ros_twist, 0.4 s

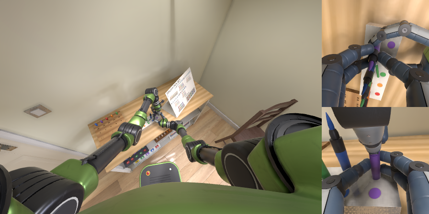R 587 -34 66, 85 52 -10, 52 -85 0, 8, tips 0 -13 145, 12 12 146, -12 12 145. L 586 -36 108, 13 10 -99, -84 -51 -17, 4, tips 0 11 144, 12 -11 145, -12 -10 145. Base. Camera 104 -11 939, 53 -8 -84, -15 -99 0

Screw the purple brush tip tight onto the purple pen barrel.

right_twist: {linear: {x: 0.000, y: 0.000, z: 0.000}, angular: {x: 0.00, y: 0.00, z: 0.00}}
right_gripper: {position: 0.000}
right_thumb: {thumb_x: 0.000, thumb_y: 0.000, thumb_z: 0.000}
right_index: {index_x: 0.000, index_y: 0.000, index_z: 0.000}
right_middle: {middle_x: 0.000, middle_y: 0.000, middle_z: 0.000}
left_twist: {linear: {x: 0.001, y: 0.001, z: 0.003}, angular: {x: 0.01, y: 0.02, z: -0.35}}
left_gripper: {position: 0.009}
left_thumb: {thumb_x: 0.000, thumb_y: 0.025, thumb_z: 0.007}
left_index: {index_x: 0.000, index_y: -0.020, index_z: 0.005}
left_middle: {middle_x: 0.000, middle_y: -0.020, middle_z: 0.004}
cmd_vel: {linear: {x: 0.000, y: 0.000}, angular: {z: 0.000}}
